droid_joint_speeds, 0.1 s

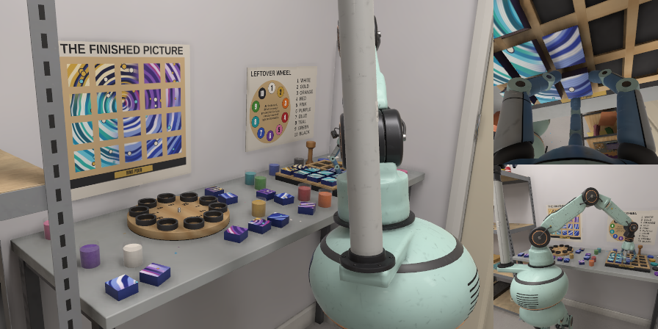R joints 69 47 80 10 51 74, 194 -557 897, 0 1 -100, -85 -52 -1, 48, tips 0 -34 146, 28 15 146, -27 16 146. Torso joints 279. Base. Camera -272 890 1297, 50 -83 -25, -85 -52 2

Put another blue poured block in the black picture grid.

[0.00, -0.01, 0.02, 0.00, -0.01, 0.00, 0.64, 0.000, -0.013, 0.000, 0.012, 0.012, 0.001, -0.014, 0.012, 0.002, 0.000, 0.000, 0.000, 0.00]
